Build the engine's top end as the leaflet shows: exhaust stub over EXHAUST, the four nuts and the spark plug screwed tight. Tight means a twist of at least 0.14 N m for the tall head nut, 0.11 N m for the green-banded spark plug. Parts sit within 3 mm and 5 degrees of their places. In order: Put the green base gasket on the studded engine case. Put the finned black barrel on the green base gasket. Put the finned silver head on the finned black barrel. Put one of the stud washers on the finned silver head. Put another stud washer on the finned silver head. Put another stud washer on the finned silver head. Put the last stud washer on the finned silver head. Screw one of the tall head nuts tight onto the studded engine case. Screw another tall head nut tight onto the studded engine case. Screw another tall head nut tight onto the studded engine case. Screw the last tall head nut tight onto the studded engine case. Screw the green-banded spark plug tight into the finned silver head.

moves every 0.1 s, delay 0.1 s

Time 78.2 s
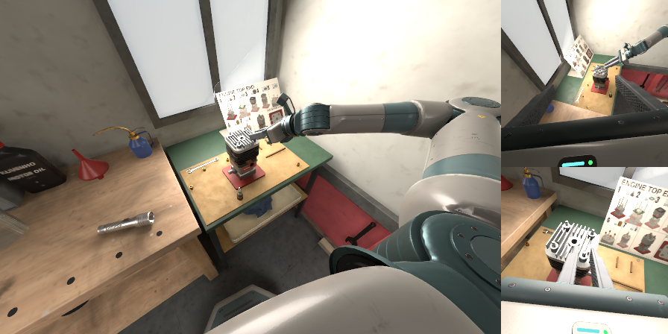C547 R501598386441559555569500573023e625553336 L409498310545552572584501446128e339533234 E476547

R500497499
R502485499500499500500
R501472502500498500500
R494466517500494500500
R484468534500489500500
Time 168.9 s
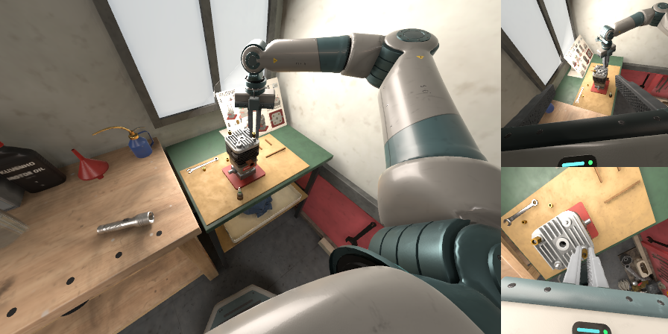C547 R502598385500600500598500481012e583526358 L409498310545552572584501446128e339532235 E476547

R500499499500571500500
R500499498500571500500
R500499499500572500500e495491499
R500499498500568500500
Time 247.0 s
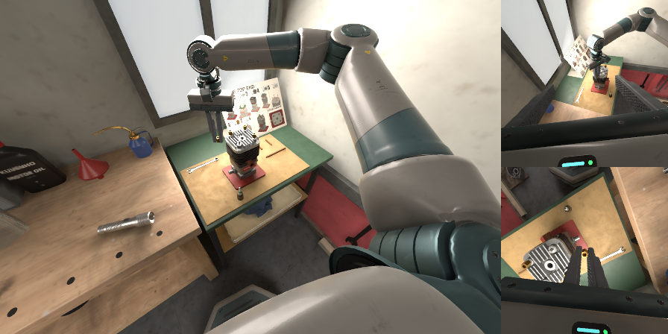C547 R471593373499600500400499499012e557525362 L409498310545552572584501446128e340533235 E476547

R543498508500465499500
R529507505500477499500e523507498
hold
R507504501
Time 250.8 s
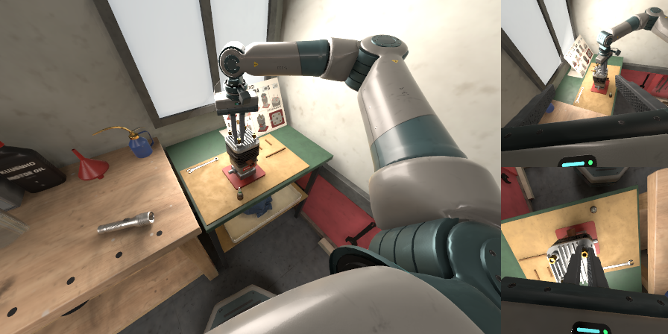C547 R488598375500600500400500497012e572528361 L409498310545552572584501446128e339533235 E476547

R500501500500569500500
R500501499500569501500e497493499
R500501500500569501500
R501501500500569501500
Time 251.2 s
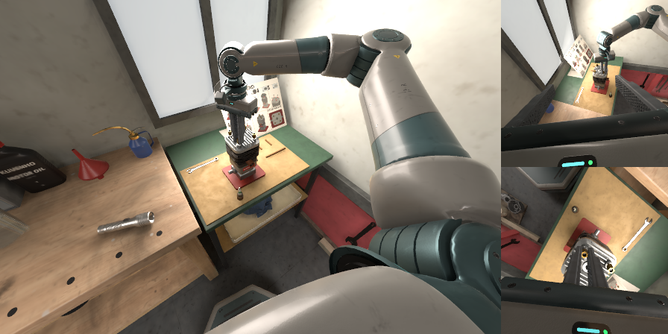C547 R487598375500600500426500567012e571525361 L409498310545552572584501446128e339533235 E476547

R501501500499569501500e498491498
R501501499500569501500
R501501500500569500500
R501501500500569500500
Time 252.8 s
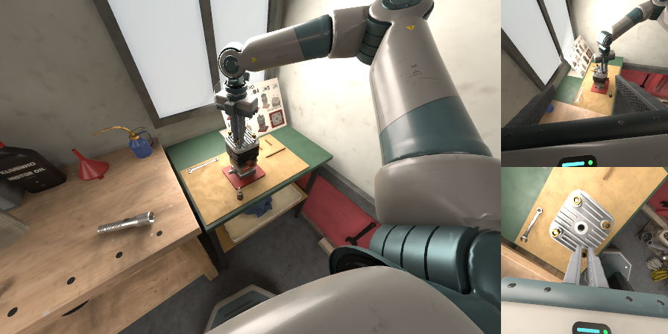C547 R488598376500600500578500437012e569511357 L409498310545552572584501446128e339533235 E476547

R501501499500565500500e493486495
R501501499500548500500
R501502499500527500514
R501501499500511500509
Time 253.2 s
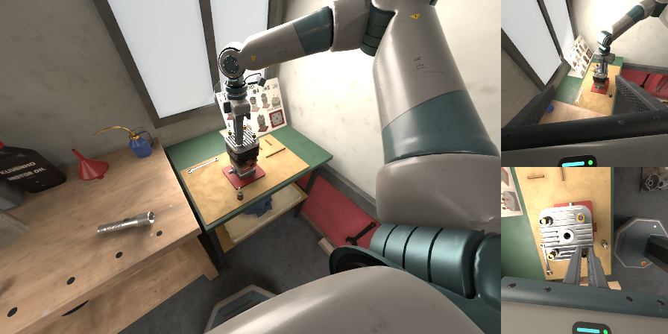C547 R488598375500600500524500403012e567507355 L409498310545552572584501446128e339533235 E476547

R501501500500500500500
R501499499500479500500
R501499499500456500500
R501499499500439500500
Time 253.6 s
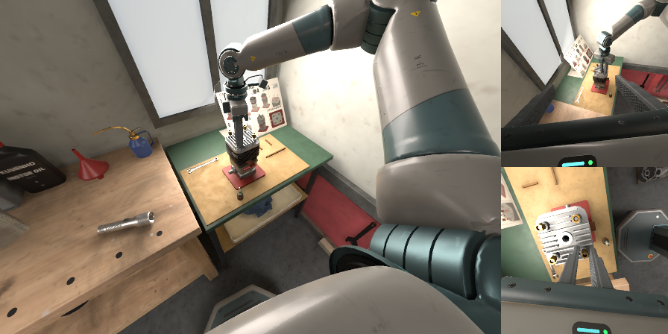C547 R488598375500600500530500405021e568508355 L409498310545552572584501446128e340533235 E476547

R501499499500432500500e503516506
R501499500500430500500
R501499499500429500500
R501499499500429500500e502514505
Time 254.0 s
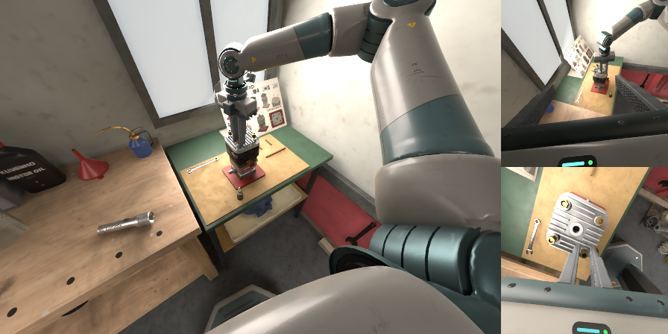C547 R488598375500600500587500451021e569513357 L409498310545552572584501446128e339533235 E476547

R501500499500429500500
R501499499500429500500
R501499499500428500500
R501499500500428500500e501513504
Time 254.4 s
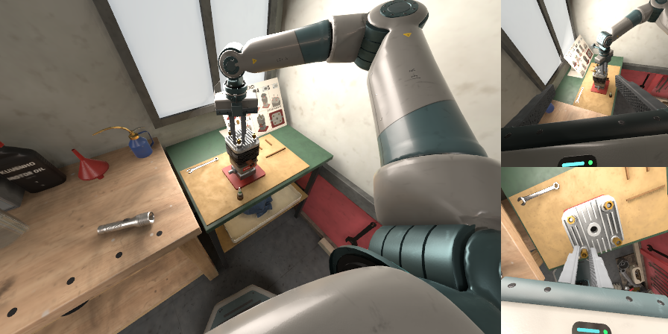C547 R488598375500600500596500529021e570517359 L409498310545552572584501446128e339533235 E476547

R501500499500428500500
R501499499500429500500
R501499499500429500500e500510503
R501499499500429500500
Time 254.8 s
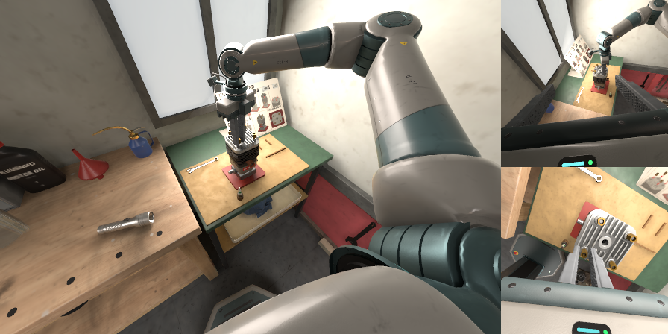C547 R488598375500600500545500589021e571521360 L409498310545552572584501446128e339533235 E476547

R501499499500429500500
R501499499500428500500
R501500499500428500500e499511503
R501499500500428500500
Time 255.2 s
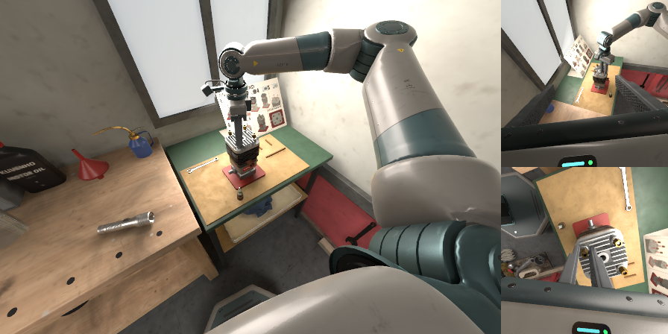C547 R488598375500600500467500594021e572525360 L409498310545552572584501446128e339533235 E476547

R501499499500429500500
R500499499500429500500e497510503
R501499499500429500500
R501499499500429500500
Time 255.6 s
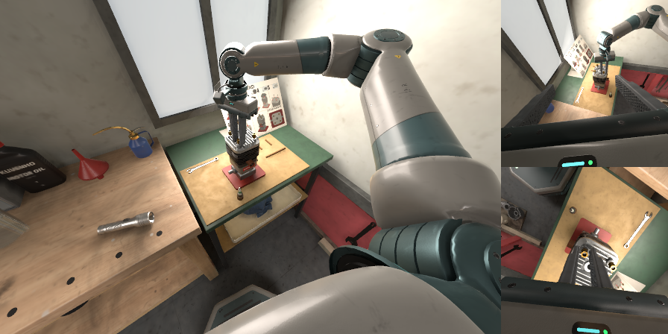C547 R488598375500600500409500542021e572528361 L409498310545552572584501446128e339533235 E476547

R501500499500429500500e497507502
R500499499500428500500
R501499499500432500500
R501499499500451500500
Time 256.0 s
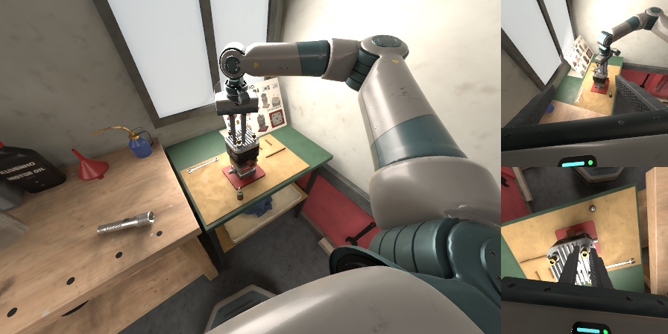C547 R487598375500600500407500463021e572530362 L409498310545552572584501446128e339533235 E476547

R501499499500472500500
hold
hold
hold
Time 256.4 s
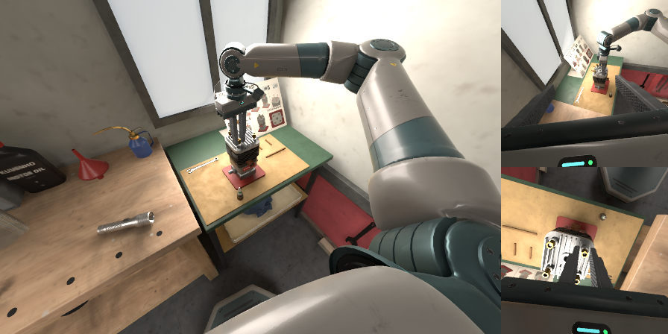C547 R488598375500600500424499435021e572531362 L409498310545552572584501446128e339533235 E476547

hold
R501499499500501500485
R501499500500505500500
R501499500500523500500
R501500499500544500500e497496500
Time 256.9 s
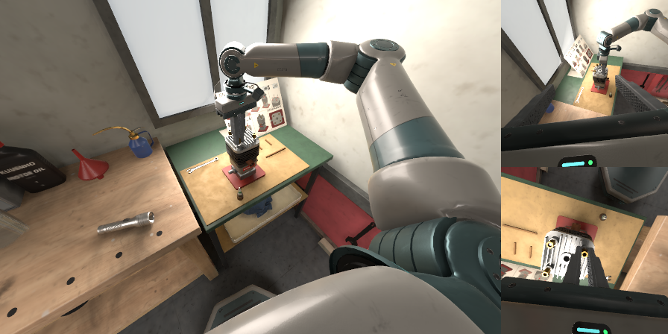C547 R488598375500600500422500437012e572531362 L409498310545552572584501446128e339533235 E476547

R501500499500560500500
R501500499500568500500
R501500499500570500500e496492499
R501500499500571500500
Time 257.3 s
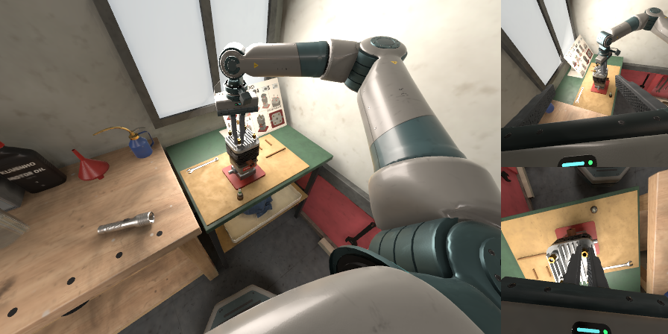C547 R488598375500600500400500497012e572529361 L409498310545552572584501446128e339533235 E476547

R501500499500571500500
R501500499500572500500e497490498
R501500499500572500500
R501500499500572500500
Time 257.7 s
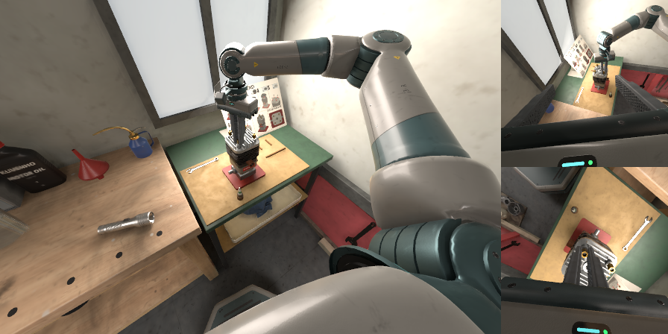C547 R487598375500600500428500570012e572525361 L409498310545552572584501446128e339533235 E476547

R501500500500571500500
R501500499500571500500e497490498
R501500499500571500500
R501500499500572500500
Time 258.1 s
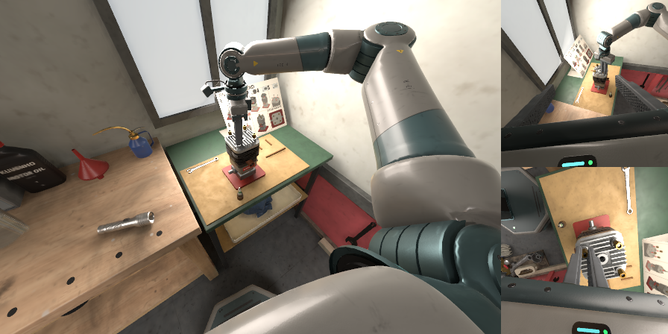C547 R488598375500600500500500600012e571522360 L409498310545552572584501446128e339533235 E476547

R501500499500572500500
R501500500500572500500e496490498
R500500499500571500500
R501500499500571500500
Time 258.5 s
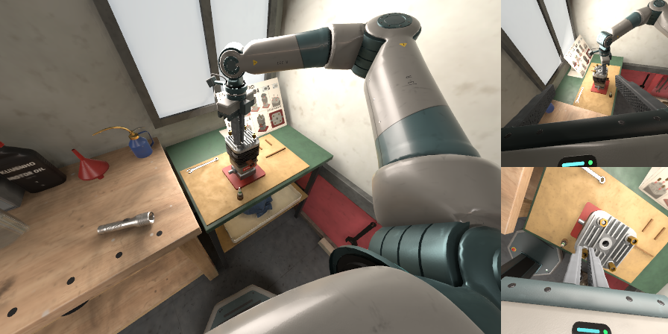C547 R488598375500600500573500569012e570519359 L409498310545552572584501446128e339533235 E476547

R501500499500571500500e495488497
R501500499500572500500
R501500500500572500500
R501500500500572500500e494487496
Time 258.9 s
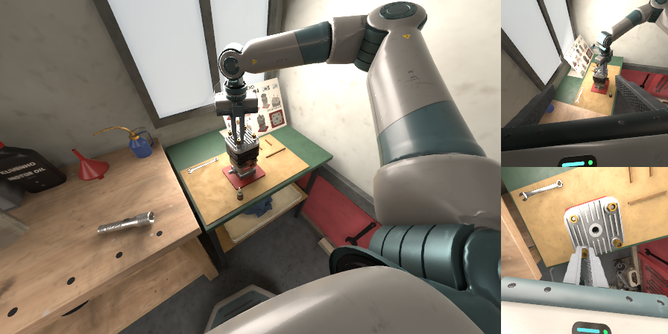C547 R488599375500600500600500495012e570515358 L409498310545552572584501446128e339533235 E476547

R501500499500571500500
R501500499500571500500
R501500499500571500500
R501500499500568500500e492486495
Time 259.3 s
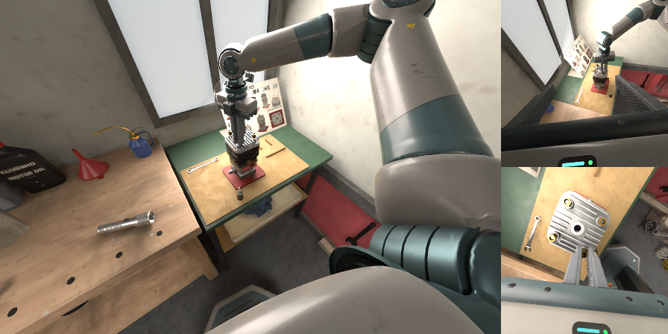C547 R488599375500600500566500425012e568510356 L409498310545552572584501446128e339533235 E476547

R501500499499550500500
R501500499500528500514
R501500499500511500509
R501500499500499500500
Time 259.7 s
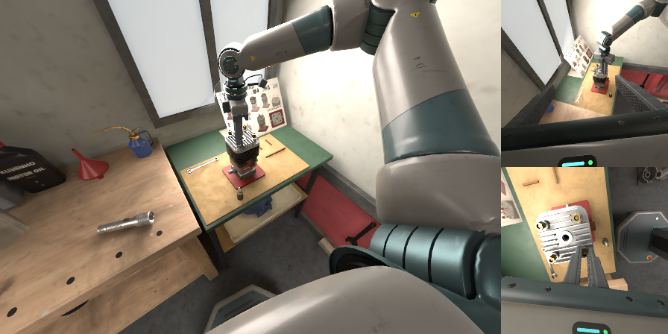C547 R488598375500600500519500402025e567507355 L409498310545552572584501446128e339532235 E476547

R501499500500478500500
R501498499500456500500
R501499499500440500500
R501499499500432500500e503515506
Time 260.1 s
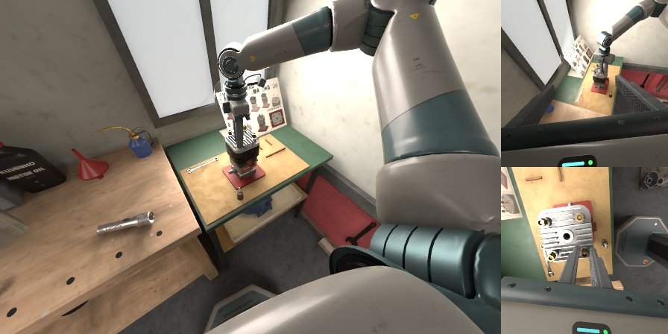C547 R488598375500600500545500411021e568510356 L409498310545552572584501446128e340532235 E476547

R501500500500430500500
R501499500500429500500
R501499499500429500500
R501499499500428500500e502514505
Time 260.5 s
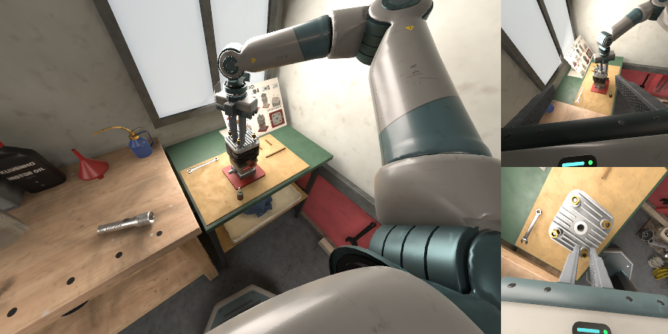C547 R488599375500600500591500460021e569513357 L409498310545552572584501446128e339533235 E476547

R501499499500428500500
R501499499500429500500
R501499499500429500500e501513504
R501500499500429500500
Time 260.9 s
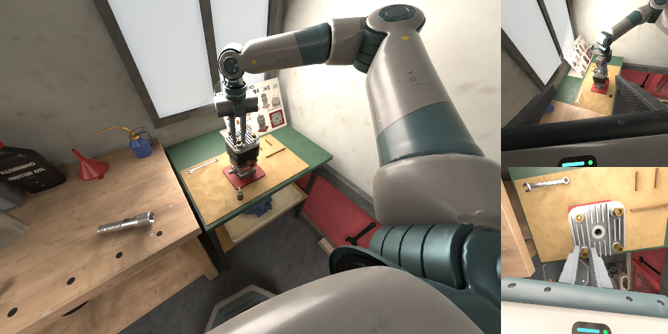C547 R487599375500600500592499538021e570518359 L409498310545552572584501446128e339533235 E476547

R501499500500428500500
R501500499500428500500e500511503
R501500499500429500500
R501499499500429500500
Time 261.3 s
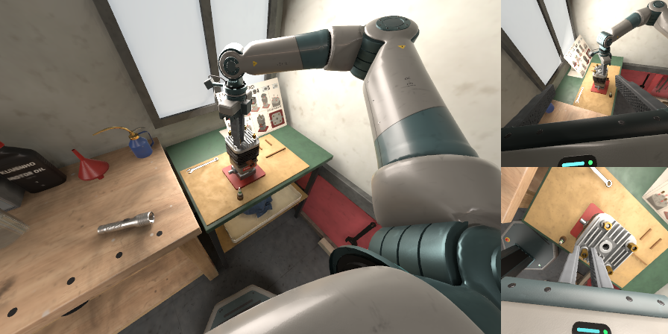C547 R487599375500600500527499596021e571522360 L409498310545552572584501446128e339533235 E476547

R501499499500429500500
R501499499500428500500e499511503
R501499500500428500500
R501500499500429500500
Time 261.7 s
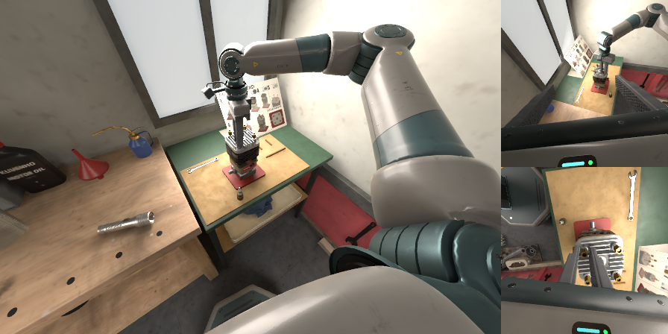C547 R487599375500600501458500591021e572525361 L409498310545552572584501446128e339533235 E476547

R501500499500429500500e499508502
R501499499500429500500
R501499499500428499500
R501499499500428500500
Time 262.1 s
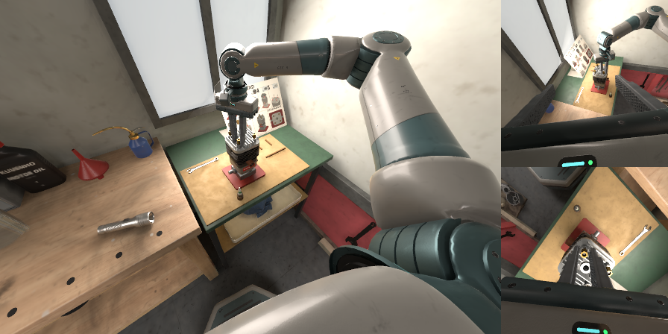C547 R488599375500600500403500523021e572528361 L409498310545552572584501446128e339533235 E476547

R501499499500428500500e497508502
R501500499500432500500
R501499499500451500500
hold
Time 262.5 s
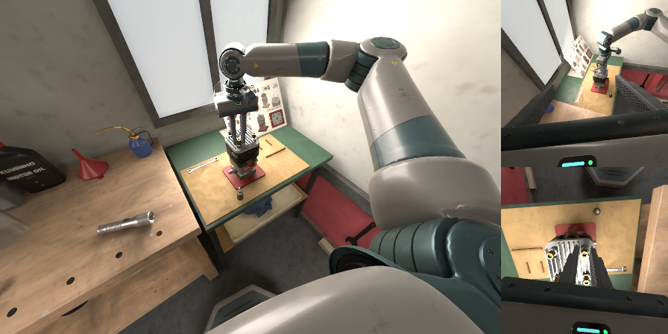C547 R488598375500600500415500447021e572531362 L409498310545552572584501446128e339532235 E476547

hold
hold
hold
hold
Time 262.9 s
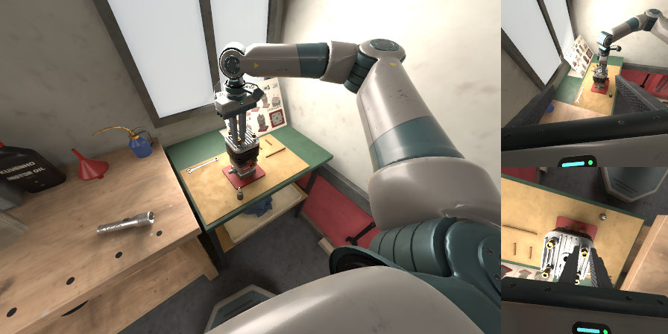C547 R488598375500600500424500435021e572531362 L409498310545552572584501446128e339532235 E476547

R501499499500500500485
R501499499500504500500
R501499500500522500500
R501499500500544500500
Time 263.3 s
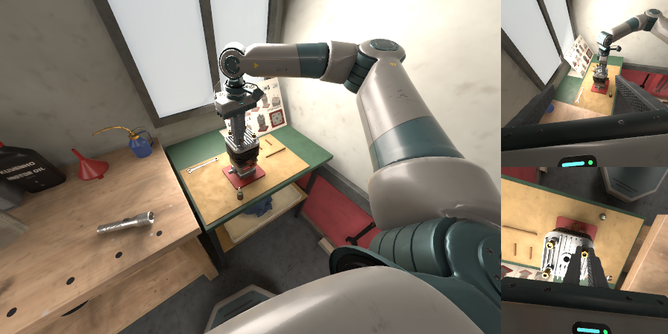C547 R488598375500600500420500440012e572531362 L409498310545552572584501446128e339532235 E476547

R501500499500560500500e498492499
R501500499500568500500
R501500499500570500500
R501500499500571500500
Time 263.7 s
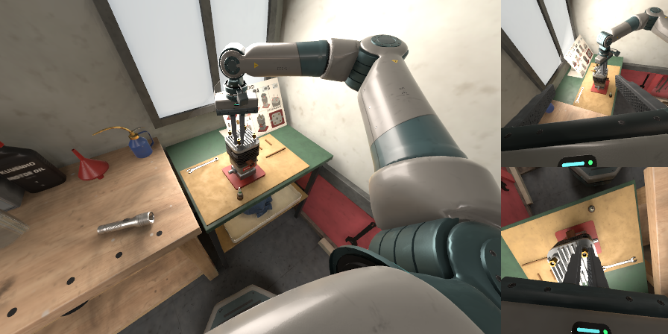C547 R488599375500600500400500507012e572529361 L409498310545552572584501446128e339533235 E476547

R501500500500571500500e497492499
R501500499500571500500
R501500499500571500500
R501500499500571500500
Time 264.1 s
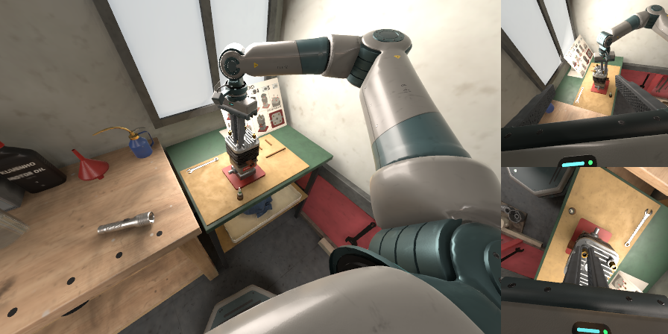C547 R488599375500600500436500576012e572526361 L409498310545552572584501446128e339533235 E476547

R501500499500572500500e496491498
R501500499500572500500
R501500499500572500500
R501500500500571500500e496490498
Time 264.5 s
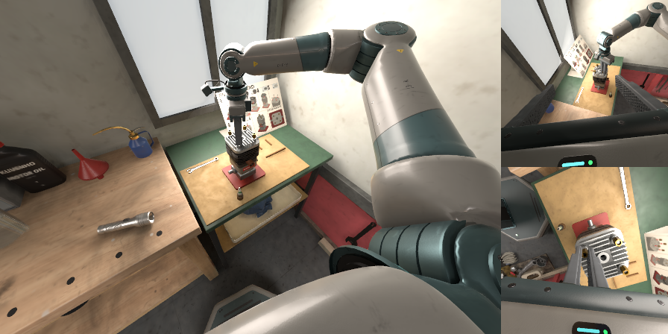C547 R488598375500600500511500599012e571523360 L409498310545552572584501446128e339533235 E476547

R501500499500571500500
R501500499500571500500
R501500499500571500500e495489498
R501500499500571500500
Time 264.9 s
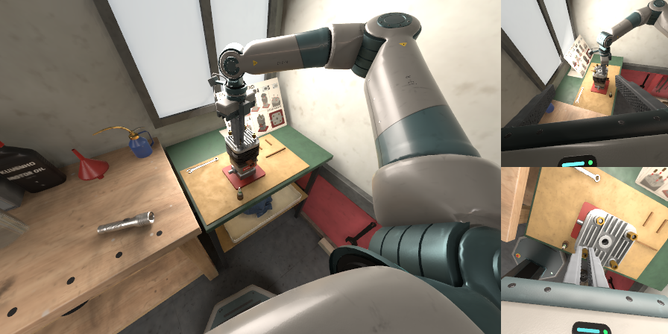C547 R488599375500600500579500561012e571519359 L409498310545552572584501446128e339533235 E476547

R501500499500571500500
R501500499500572500500e495489497
R501500499500572500500
R501500499499572500500e494487496
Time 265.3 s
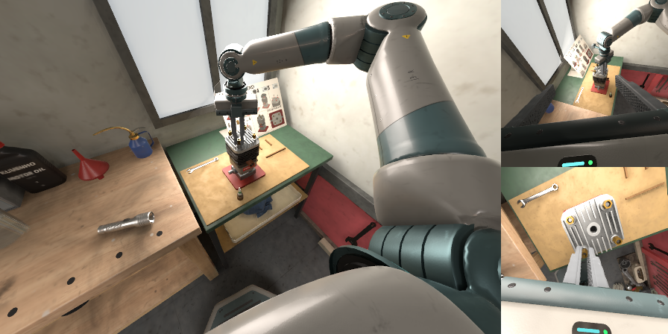C547 R488599375500600501599500486012e570515358 L409498310545552572584501447128e339533235 E476547

R501500499499571500500
R501500499500571500500
R501500499500571500500
R501500499500568500500e493487496
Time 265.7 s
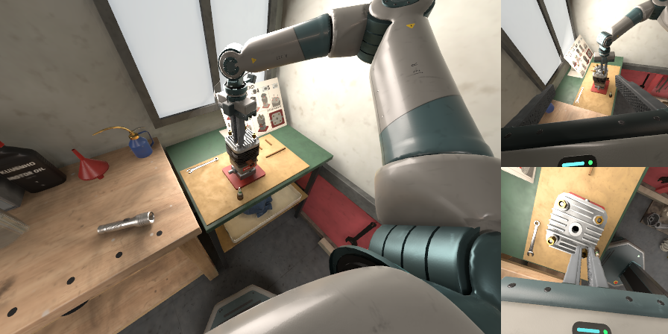C547 R488599376500600500558500419012e568511357 L409498310545552572584501446128e339533235 E476547

R501500499499549500500
R501499499500528500514
R501499499500511500509
R501499500500500500500
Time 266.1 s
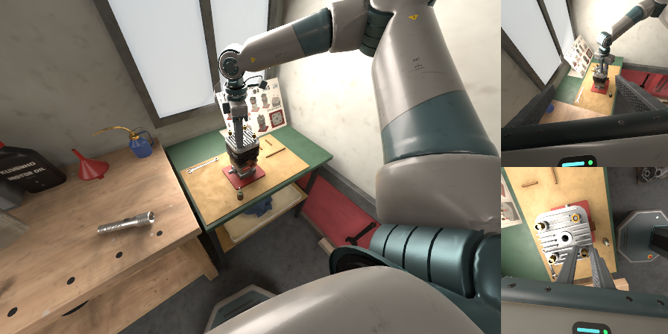C547 R488599375500600500519500402024e567508356 L409498310545552572584501446128e339533235 E476547

R501499499500478500500
R501499499500456500500
R501499499500439500500e503514505
R501499500500432500500
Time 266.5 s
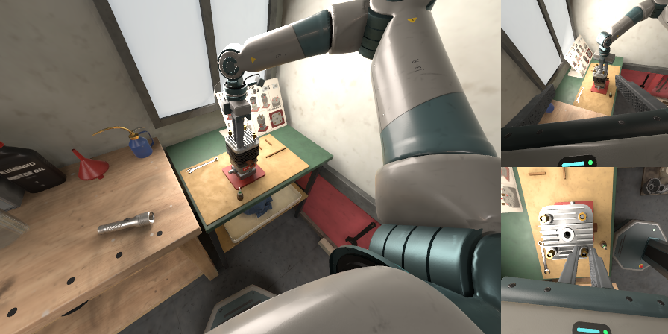C547 R488599375500600500554500416021e568510356 L409498310545552572584501446128e339533235 E476547

R501499500500430500500
R501499499500429500500
R501500499500429500500e502514505
R501500499500428500500
